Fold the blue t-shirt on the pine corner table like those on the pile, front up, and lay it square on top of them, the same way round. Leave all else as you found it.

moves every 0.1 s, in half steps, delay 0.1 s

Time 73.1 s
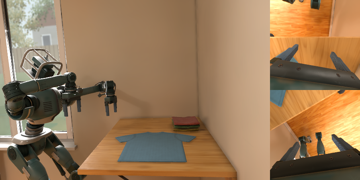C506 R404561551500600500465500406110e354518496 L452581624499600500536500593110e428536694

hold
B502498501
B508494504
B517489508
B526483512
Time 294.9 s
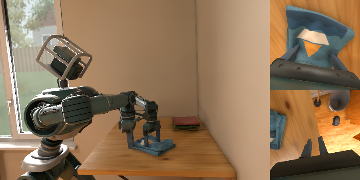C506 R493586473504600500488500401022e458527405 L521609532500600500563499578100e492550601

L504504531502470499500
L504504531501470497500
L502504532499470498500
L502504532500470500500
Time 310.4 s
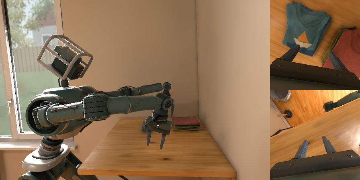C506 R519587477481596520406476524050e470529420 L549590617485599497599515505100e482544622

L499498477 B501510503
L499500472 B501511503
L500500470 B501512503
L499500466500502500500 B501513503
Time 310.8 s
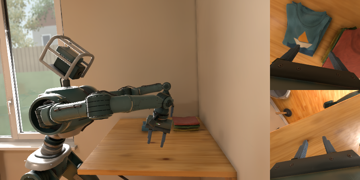C506 R521587482481596520406476523050e472529426 L549590617485599497599515505100e483544628

L500500463 B501514504
L500500463500502500500 B502515504
L499500461 B502516504
L498500460498502501500 B502516505
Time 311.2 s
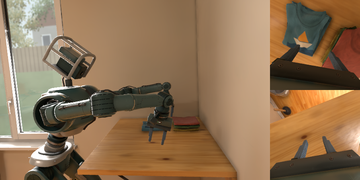C506 R522587489480596519405476522050e474529431 L549589617485599498599515505100e484545632

L497500458 B502516505
L497500458500502500500e506494493 B502517505
L499502457e505494491 B502517504
L499500457500502500500 B501517504
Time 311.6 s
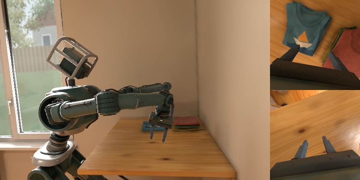C506 R525587498480596519405476520050e477529439 L549590617485599497599515505100e485545638

L499498457 B501517505
L497500458500502500500 B502517505
L498500460 B502516505
L498500460500502500500 B502516504
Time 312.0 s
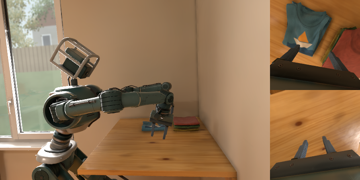C506 R527587507480596519405476519050e480529447 L548590617485599497599515505100e487545644

L499500461500502500500 B502516504
L500500463 B502515504
L499500466498502501500 B501514504
R500500500 L497500467 B501513504
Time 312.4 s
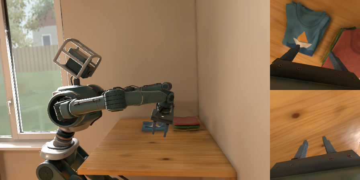C506 R528587515479596518405476518050e483529456 L549589617485599497599515505100e489546650

L498500468500502500500 B501512503
L499500472 B501511503
L501500476 B501510503
L500500478 B501508502
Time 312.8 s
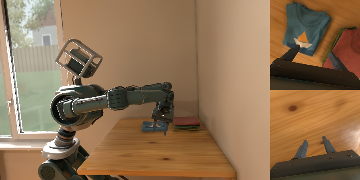C506 R529587521479596518404476517050e484529460 L548589617485599497599515505100e490546652

L499500483 B501507502
L498500486500502500500 B501506501
L500500489 B501505501
L501500491
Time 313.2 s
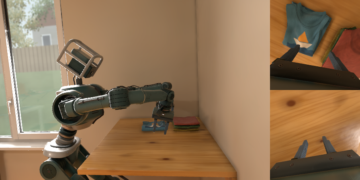C506 R530587524479596518404476517050e485529464 L549589617485599497599515504100e491546654

hold
B500501501
L499500498
L500502496 B500502501
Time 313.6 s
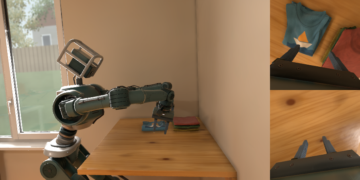C506 R530587525479596518404476516050e485529465 L549589617485599497599515504100e492546654

L501500491 B500503500
L500500489 B500504501
L500500489 B501505501
L499500487 B501506502
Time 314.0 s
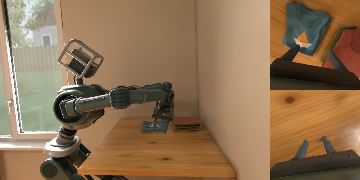C506 R530587527479596518404476516050e486529466 L548590617485599497599515505100e492546655

L499500483 B501506502
L499500483500502500500 B500507502
L498500479 B501508502
L500500478 B501509502
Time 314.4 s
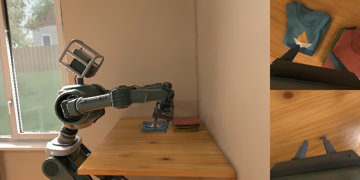C506 R531587530479596518404476516050e487529470 L548589617485599497599515504100e493546657

L500500478 B501509502
L499500477 B501509502
L498500475500502500500e504494490 B501510503
L500500474 B501510503
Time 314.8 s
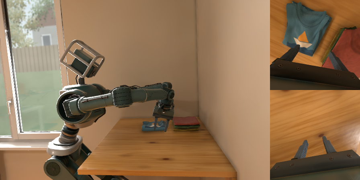C506 R532587535479596518404476515050e488529474 L548589617485599497599515505100e494547658

L500500474 B501511503
L499500472 B501511503
L499500472500502500500 B501511503
L499500472 B501511503
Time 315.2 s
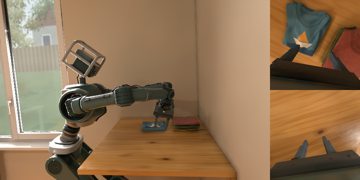C506 R533587540479596518404476514050e489529479 L548589617485599497599515505100e495546660

L499500472 B501511503
L500500474 B501511503
L500500474500502500500 B502510503
L499500472 B502510503
